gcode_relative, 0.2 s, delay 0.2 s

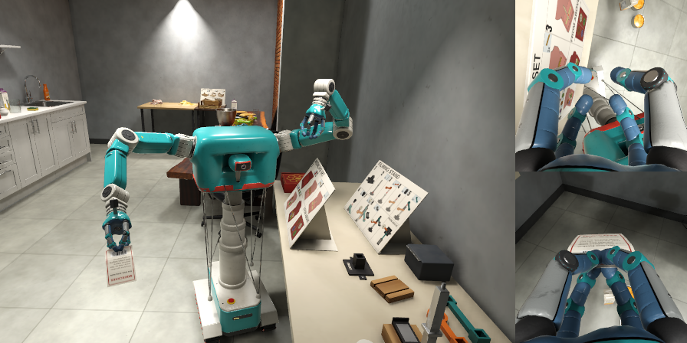R 689 -523 158, 90 8 -43, -25 -73 -64, 0, tips 0 -6 122, 6 0 123, 0 6 123, -6 0 122. L 431 217 423, 28 -38 -88, 61 -64 47, 30, tips 0 22 123, 22 0 123, 0 -22 123, -21 0 123. Base. Camera 1596 -399 700, -90 30 -32, 31 95 3

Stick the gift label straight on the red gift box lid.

T1 G91 G1 X0.2 Y0.7 Z-0.1
T1 M100 (index) 0.0 0.0 -1.0
T2 G91 G1 X-0.1 Y0.7 Z0.5 A0.0 B0.0 C0.0 S30.2
M100 (base) -55.7 -8.5 6.5
